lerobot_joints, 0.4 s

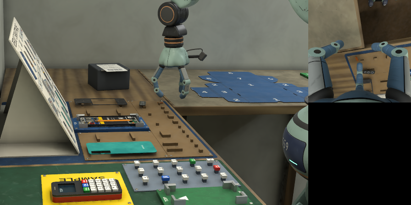R joints 36 30 108 3 40 -95, 346 -284 39, -8 1 -100, 56 83 -4, 74, tips 0 -51 146, 35 20 142, -38 22 145. Torso joints 274. Base. Camera 622 1274 435, -13 -96 -26, -99 12 6
{"j1.pos": 36.5, "j2.pos": 29.6, "j3.pos": 107.8, "j4.pos": 3.2, "j5.pos": 40.3, "j6.pos": -94.8, "grip.pos": 52, "thumb_x.pos": 0.0, "thumb_y.pos": -51.1, "thumb_z.pos": 146.2, "index_x.pos": 34.9, "index_y.pos": 20.0, "index_z.pos": 142.5, "middle_x.pos": -37.8, "middle_y.pos": 21.9, "middle_z.pos": 144.8, "t1.pos": 273.9, "forward.pos": 0.0, "left.pos": 0.0, "turn_left.pos": 0.0}

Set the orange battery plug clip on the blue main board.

{"j1.pos": 35.9, "j2.pos": 30.7, "j3.pos": 105.3, "j4.pos": 5.2, "j5.pos": 38.5, "j6.pos": -106.9, "grip.pos": 28, "thumb_x.pos": 0.0, "thumb_y.pos": -32.7, "thumb_z.pos": 134.5, "index_x.pos": 18.6, "index_y.pos": 10.8, "index_z.pos": 132.5, "middle_x.pos": -21.7, "middle_y.pos": 12.7, "middle_z.pos": 132.9, "t1.pos": 274.0, "forward.pos": 0.0, "left.pos": 0.0, "turn_left.pos": 0.0}
